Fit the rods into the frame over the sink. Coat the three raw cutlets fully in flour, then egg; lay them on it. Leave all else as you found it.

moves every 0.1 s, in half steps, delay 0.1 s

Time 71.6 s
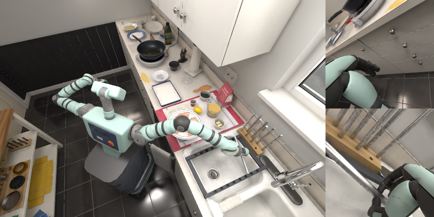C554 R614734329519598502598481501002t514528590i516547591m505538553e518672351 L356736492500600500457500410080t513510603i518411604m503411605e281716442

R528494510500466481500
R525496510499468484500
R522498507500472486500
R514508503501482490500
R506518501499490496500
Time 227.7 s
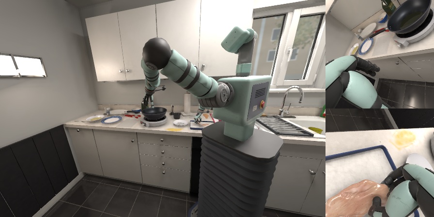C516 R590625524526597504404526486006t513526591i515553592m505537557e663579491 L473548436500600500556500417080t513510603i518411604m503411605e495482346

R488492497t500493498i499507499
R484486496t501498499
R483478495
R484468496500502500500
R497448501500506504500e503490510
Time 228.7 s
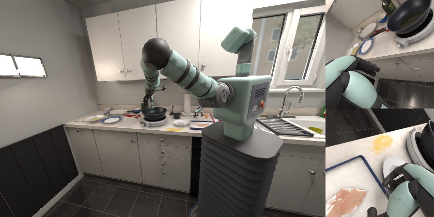C516 R591607525515599501401515505029t513511590i513568591m505537562e670576492 L473548436500600500556500417080t513510603i518411604m503411605e495482346

R550470514501534518500e553506465
R533478509500522511500
R516488504500512506500
R506494502
hold
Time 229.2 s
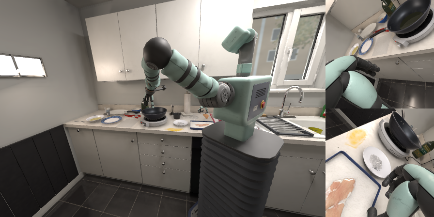C516 R602600529500600500405501531029t513511590i513568591m505537562e682577485 L473548436500600500556500417080t513510603i518411604m503411605e495482346

R503498499502500501500
hold
hold
R490518492500484500500
R476542486499468497500
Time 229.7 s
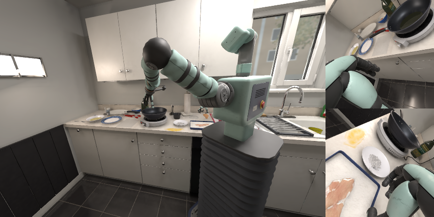C516 R602600529500600500405500532029t513511590i513568591m505537562e682577484 L473548436500600500556500417080t513510603i518411604m503411605e495482346

R468558483500456496500
R463568481500448496500
R461570480500448496500e448516507
R463566479500450496500e444516505
R473552482501460498500
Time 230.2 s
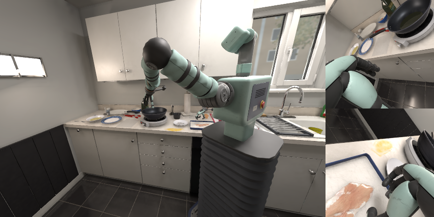C516 R593617524504600500401504490029t513511590i513568591m505537562e672580486 L473548436500600500556500417080t513510603i518411604m503411605e495482346

R484540487501474498500
R492528493501486498500
R499522497
R501518498
R503516499
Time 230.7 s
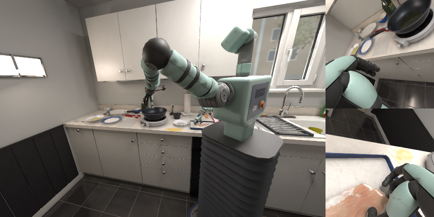C516 R588628522505600501405506468029t513511590i513568591m505537562e664582487 L473548436500600500556500417080t513510603i518411604m503411605e495482346

R503510499
hold
Ri500500501
hold
Rt500502500i500498501
R504502500t500505500i500495501
R506502500502500496500
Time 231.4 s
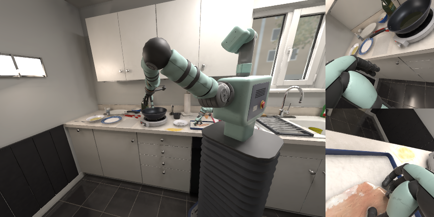C516 R588630522505600501405505468028t513511590i513567591m505537562e663583486 L473548436500600500556500417080t513510603i518411604m503411605e495482346

Ri501495500
R506502502502500496500t501503500i501495500
R506502502502500494500
R506500500503500493500t500503500i500496501
R506500500503500493500i500496501
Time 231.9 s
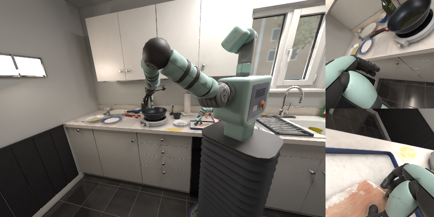C516 R589630522509600503406509468021t514515590i514561591m505537562e663582487 L473548436500600500556500417080t513510603i518411604m503411605e495482346

R506500500503500493500t500503500i500496501
R508502501t500503500i500496501
Rt501505500i501496501
R508502501499500497500i501495500
R508502501t501504500
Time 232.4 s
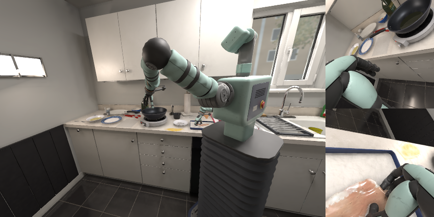C516 R589630522513599504406514468017t514518591i514558591m505537562e663582488 L473548435500600500556500417080t513510603i518411604m503411605e495482346

R508502501t500504500i500495500
R508500501
Rt500504500i500496501
R506500500i501495500
Rt501504500
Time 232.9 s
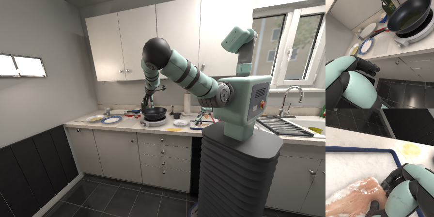C516 R590630523514599504406514468011t514522591i515553592m505537562e663581488 L473548436500600500556500417080t513510603i518411604m503411605e495482346

R506500500t501504500i501495500
Rt500504500i500495500
Rt500504499i500495500
Rt500504499i500494499
Rt500500499i501494499
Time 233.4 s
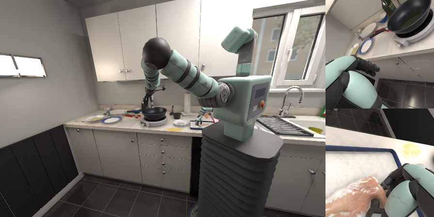C516 R591630523514599504406514468005t514525591i515549593m505537562e664581488 L473548436500600500556500417080t513510603i518411604m503411605e495482346

Ri501494498
Ri501494498
R503498497i501494498
R503498497t501504499i501496498
Rt501509496i502493495m500500498
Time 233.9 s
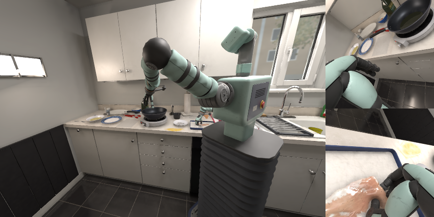C516 R591630523514599504406515468004t514524591i516544592m505537562e664581488 L473548436500600500556500417080t513510603i518411604m503411605e495482346

Rt501514494i502489492m500500497
Rt501514494i501488492
Rm500500497
Rt502512495i501490494
Rt502513494i502490493m500500498
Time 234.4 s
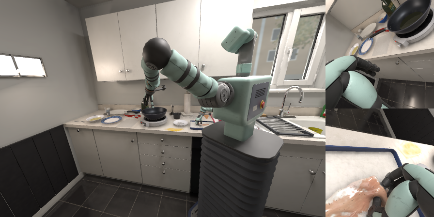C516 R591630523514599504406515468000t514528590i517541590m505537558e664581488 L473548436500600500556500417080t513510603i518411604m503411605e495482346

Rm500500498
Ri502489493m500500498
R502484501m500500498
R502466501502502501500t502513494m500500498
R500446506500512504500t502514493m500500498
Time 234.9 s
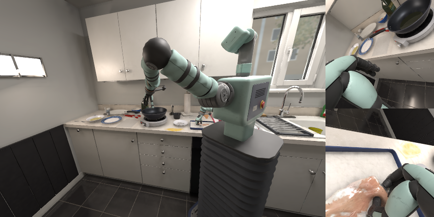C516 R591629523514599504406515468000t514529590i517540591m505537555e664581488 L473548436500600500556500417080t513510603i518411604m503411605e495482346

R497432514498524510500i503489492m500501498
R494420519498532514500e516492504
R489412521497540518500
R483412526498544521500
R477416525501546520500
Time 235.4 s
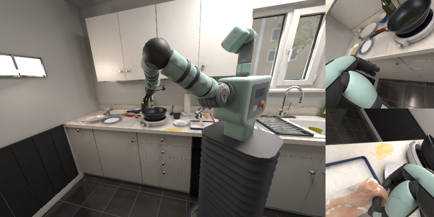C516 R589610527504600501400504492000t514529590i516540591m505538553e669578490 L473548436500600500556500417080t513510603i518411604m503411605e495482346

R469424522503548520500e488504497
R463430522504548521500e476512495
R467444517504540517500
R477460510504528512500
R489474506501516507500
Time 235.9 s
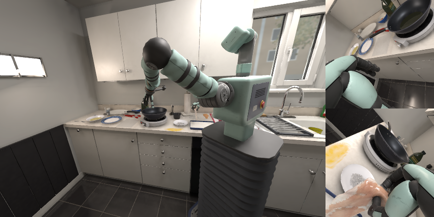C516 R580591534487599505407486535000t515529590i516540591m505538553e665578491 L473548436500600500556500417080t513510603i518411604m503411605e495482346

R497488503500508504500
hold
hold
hold
hold
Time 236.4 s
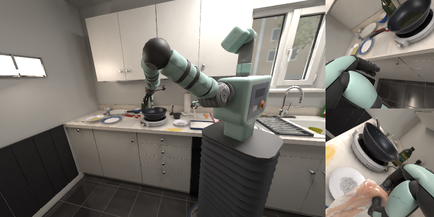C516 R578588535484598507411482542000t515529590i516540591m505538553e664579491 L473548436500600500556500417080t513510603i518411604m503411605e495482346

hold
hold
hold
hold
hold
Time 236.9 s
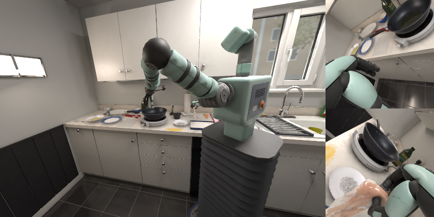C516 R578588535484598507411482542000t515529590i516540591m505538553e664579491 L473548436500600500556500417080t513510603i518411604m503411605e495482346

hold
hold
hold
R510522497
R520546493501500498500
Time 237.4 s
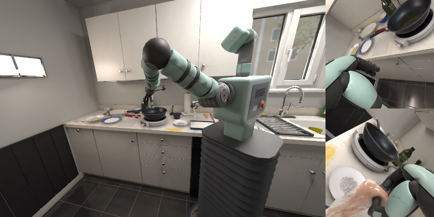C516 R578588535484598507411482542000t515529590i516540591m505538553e664579491 L473548436500600500556500417080t513510603i518411604m503411605e495482346

R532552485
R546552478
R556554473
R560554470e548520440
R557556471
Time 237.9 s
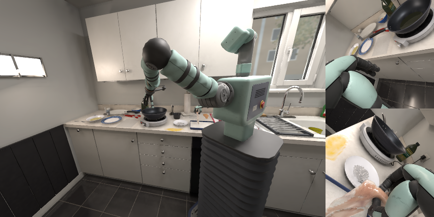C516 R587603531485599507411483542000t515529590i516540591m505538553e673584480 L473548436500600500556500417080t513510603i518411604m503411605e495482346

R554558472
R552558473
R549558475
R543550479
R533536483
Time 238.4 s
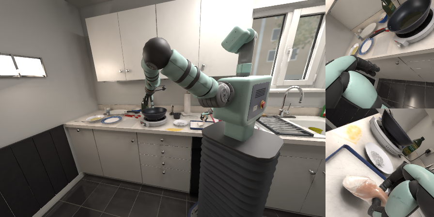C516 R602619523485599507411483542000t515529590i516540591m505538553e685587464 L473548436500600500556500417080t513510603i518411604m503411605e495482346

R519520490
R509508495
hold
hold
hold
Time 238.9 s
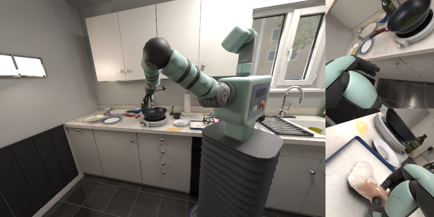C516 R607625520485599507411483542000t515529590i516540591m505538553e688586460 L473548436500600500556500417080t513510603i518411604m503411605e495482346

hold
R505496498i503489492
R508496497t501507497i501498497m500499502
R508498497t499493501i498514501m500499503
R509498495t498485501i497524501m500499508
R509496495t498482500i496525500m500501507
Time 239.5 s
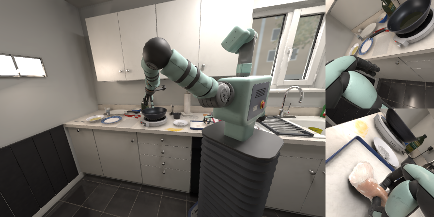C516 R608625520485599507411483542000t515528591i517543591m505537554e689586459 L473548436500600500556500417080t513510603i518411604m503411605e495482346

R510496497t497484499i496522498m500500506
R513492494t500493499i499509499m500500504
R516486492i500502500m500499502
R518480492t501501500i500497501
R518470492e516492492
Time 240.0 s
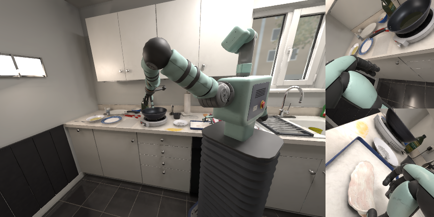C516 R611624518485599507411483542031t513510591i513570591m505537562e692585458 L473548436500600500556500417080t513510603i518411604m503411605e495482346

R514450497501498498500
R510430508498496495500
R509424521494492489500
R511430532492488482500
R510442534494486483500
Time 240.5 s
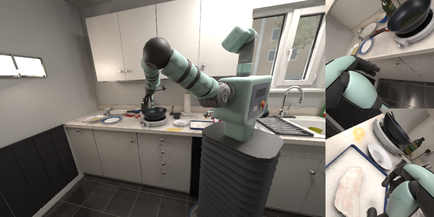C516 R614609520489599505409488539029t513511591i513568592m505537562e698578466 L473548435500600500556500417080t513510603i518411604m503411605e495482346

R508456527494490487500
R505474515497494492500
R503488503
hold
R501496498
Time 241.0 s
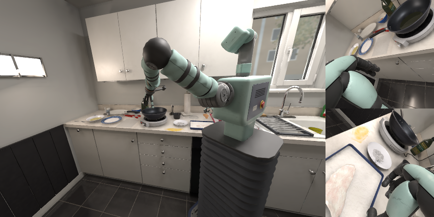C516 R617600526500600501405500532029t513511591i513568592m505537562e699568479 L473548436500600500556500417080t513510603i518411604m503411605e495482346

Re496506498
hold
hold
R501500498503484499500
R500504494506468496500
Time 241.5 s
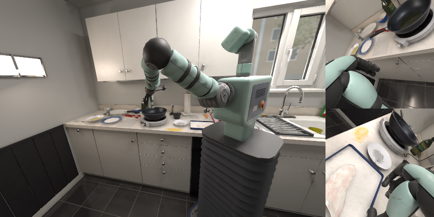C516 R616600526500600501405499532029t513511591i513568592m505537562e698568479 L473548436500600500556500417080t513510603i518411604m503411605e495482346

R499506491509456495500
R499506491509446495500e489494517
R499506493509442495500e484496519
R499508491511442494500
R499508491511444494500
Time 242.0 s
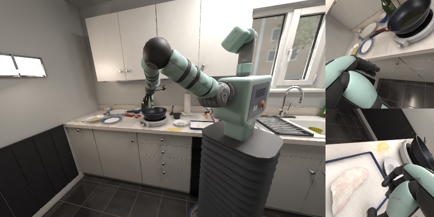C516 R616602524502600509401503488029t513511591i513568592m505537562e696567483 L473548436500600500556500417080t513510603i518411604m503411605e495482346

R499508491511444494500
R499508491511444494500
R500506489511444494500e479498520
R501508492509442493500e477500521
R501510492507442494500
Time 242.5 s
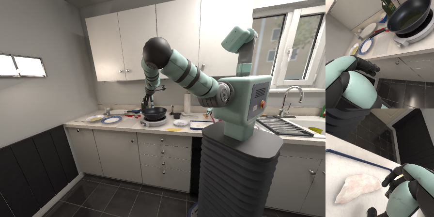C516 R616605522500598521422513439029t513511591i513568592m505537562e692565489 L473548436500600500556500417080t513510603i518411604m503411605e495482346

R501512492505444493500
R501514492505444493500
R500516494500442494500
R500518494499442493500
R500518494497444490500
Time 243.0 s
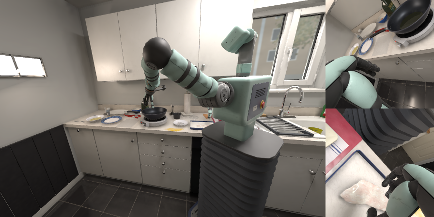C516 R615609521493597523467519407029t513511591i513568592m505537562e684563496 L473548436500600500556500417080t513510603i518411604m503411605e495482346

R500520494497444490500e460502518
R499520493497444492500e459506516
R499520493497442492500e461502517
R500520494497442490500e462500515
R500520496497444490500
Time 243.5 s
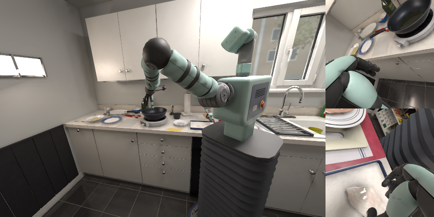C516 R615616519490598514523516404029t513511591i513568592m505537562e674564501 L473548436500600500556500417080t513510603i518411604m503411605e495482346

R500520496497444492500
R500520494497442492500e469494513
R500520494497444492500e469486518
R500520496499448493500e471488514
R500518496499456493500e475494509
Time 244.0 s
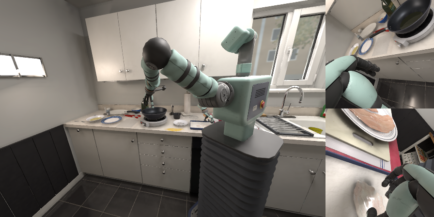C516 R615622518493600506571509431029t513511591i513568592m505537562e665562505 L473548436500600500556500417080t513510603i518411604m503411605e495482346

R500516496498466495500e481498505
R502518496499480497500
R501518498500492500500
R503520499
R503518499
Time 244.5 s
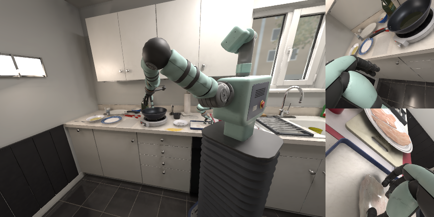C516 R614628517496600502588505453029t513511591i513568592m505537562e660563505 L473548436500600500556500417080t513510603i518411604m503411605e495482346

R503510497
hold
hold
hold
R500500500501500503500t500505500i500496501
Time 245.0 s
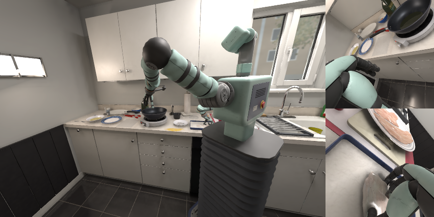C516 R614630517495600503588505453028t513511591i513567591m505537562e660565504 L473548435500600500556500417080t513510603i518411604m503411605e495482346

R499500502503500503500
R499500502503500503500
R500500500502500505500t501504500i501495501
R500500500502502505500i501495501
R500500500502502505500
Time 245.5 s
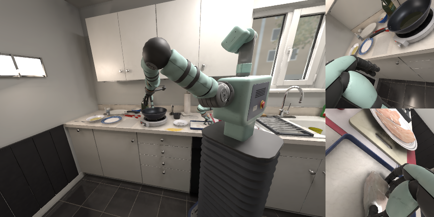C516 R614630517492600505588509453022t513515591i514562591m505537562e661565504 L473548436500600500556500417080t513510603i518411604m503411605e495482346

R500500500503500508500t499497500i500495501
R500500500503500508500i500495501
R499500502502500505500
Rt500498500i500495500
R497502501501500503500i501495500
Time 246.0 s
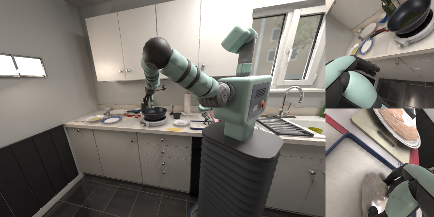C516 R613630518488599507587514453021t513513591i514556592m505537562e663566503 L473548435500600500556500417080t513510603i518411604m503411605e495482346

R497500501i501495500
R497498501i500496501
Ri500496501
R500498500i500495501
R500498500
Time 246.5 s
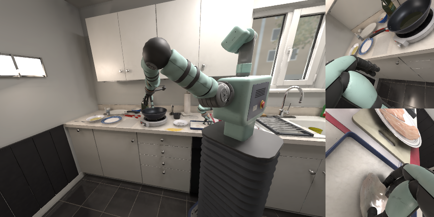C516 R612630518487599507587515454019t513512591i515551592m505537562e662566503 L473548436500600500556500417080t513510603i518411604m503411605e495482346

R498498499i501495500
Ri501494500
Ri501494499
Ri500495499
R503496499i500495498
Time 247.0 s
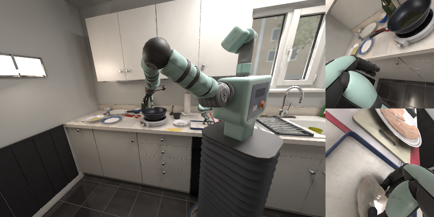C516 R612630518487599507587515453015t513512591i516544592m505537562e662566503 L473548436500600500556500417080t513510603i518411604m503411605e495482346

Rt500504499i500498498
Rt501509498i502494496m500500498
Rt501514497i502491493m500500497
Rt501513497i502490493
Rt502512497i502491495m500500497
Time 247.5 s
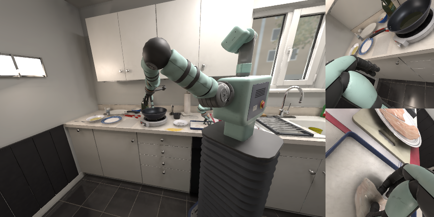C516 R612630518487599507587515453002t514521589i517536587m506537560e662566503 L473548436500600500556500417080t513510603i518411604m503411605e495482346

Rt501510497m500500497
Rt501509496
Rt502510495m500500497
hold
Rt502510494m500500497
hold
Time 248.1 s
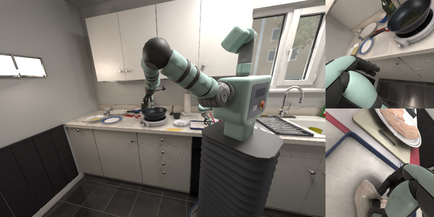C516 R612630518487599507587515453000t514526591i517536588m506537556e662566503 L473548436500600500556500417080t513510603i518411604m503411605e495482346

Rm500500498
R503488499500502500500m500501498
R501470498500504500500
R500464500500512500500t502510494
R498466499499528502500
R498470499498542504500
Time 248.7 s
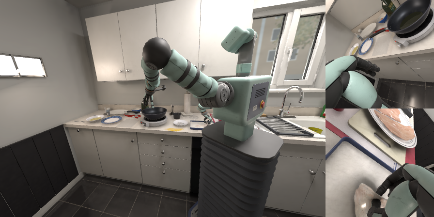C516 R612625518487599508585515449000t514526591i517536588m506538553e663563505 L473548436500600500556500417080t513510603i518411604m503411605e495482346

R498470499498552504500
R498468499498556504500
R496468498498556504500
R496468498498556504500e522490500
R498468499498558504500e525492497
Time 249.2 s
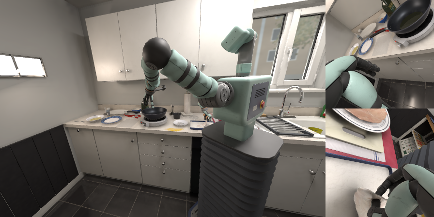C516 R611617519489599513551517416000t514526591i517536588m506538553e667557508 L473548436500600500556500417080t513510603i518411604m503411605e495482346

R497468497498558504500e528490496
R496466498500558504500
R496468498498558504500
R496468498498556504500
R496468500498556504500
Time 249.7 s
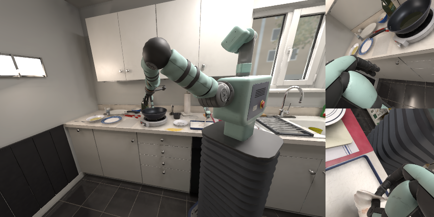C516 R609609519495598517497517402000t515526591i517536589m506538553e675554506 L473548436500600500556500417080t513510603i518411604m503411605e495482346

R494468500498556506500
R486466498500556506500
R477464499497556507500
R466462499496556509500
R456460497495556511500i502492494
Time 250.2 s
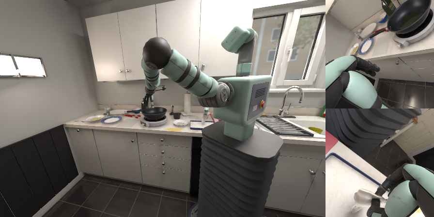C516 R606600519500598517445515418000t515526591i517536589m506538553e683550505 L473548436500600500556500417080t513510603i518411604m503411605e495482346

R450460497495556513500e499508497
R447460498495556513500
R450458497495556513500
R450458497495556513500
R450458497495556513500
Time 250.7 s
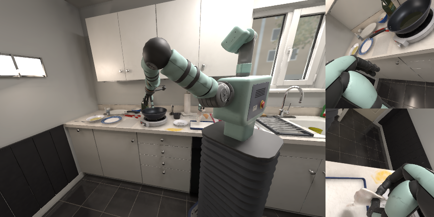C516 R592589519498599513409504458000t515526591i517536589m506538553e682550505 L473548436500600500556500417080t513510603i518411604m503411605e495482346

R450458497495556511500
R450460495495556511500e468512509
R450460497495556513500
R448454496495556511500
R448442496494556509500
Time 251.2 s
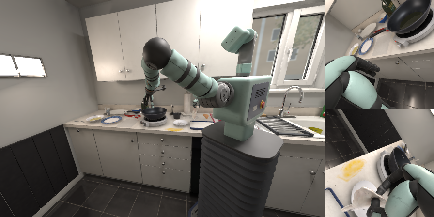C516 R577579518494599511401492511000t515526591i517536589m506538553e674552508 L473548436500600500556500417080t513510603i518411604m503411605e495482346

R447432498493554506500
R450424497492550503500
R451416498491546501500
R452414496492542499500
R458424496494538500500
